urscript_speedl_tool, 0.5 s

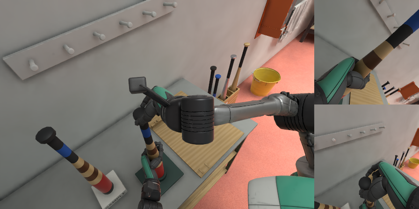R -83 349 284, -66 74 12, 18 0 98, 28, tips 15 17 124, 15 76 125, 6 45 63, -10 41 57, -22 41 52. L -52 619 318, 62 11 77, 78 1 -63, 0, tips 18 -52 118, 22 -61 122, 5 -41 108, -12 -88 122, -39 -108 100. Base. Camera 839, -9 75 66, 99 11 0

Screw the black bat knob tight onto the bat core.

speedl(in_tool([0.002, 0.003, -0.001, 1.22, 0.00, -1.33]), a=5) # right
rq_move(165) # right
set_thumb([0.000, -0.008, 0.000]) # right
set_index([0.000, 0.003, 0.000]) # right
set_middle([0.000, -0.002, 0.021]) # right
set_ring([0.001, -0.001, 0.011]) # right
set_little([0.002, -0.002, 0.011]) # right
speedl(in_tool([0.000, 0.000, 0.000, 0.00, 0.00, 0.00]), a=5) # left
rq_move(255) # left
set_thumb([0.000, 0.000, 0.000]) # left
set_index([0.000, 0.000, 0.000]) # left
set_middle([0.000, 0.000, 0.000]) # left
set_ring([0.000, 0.000, 0.000]) # left
set_little([0.000, 0.000, 0.000]) # left
set_base([0.000, 0.000, 0.000])
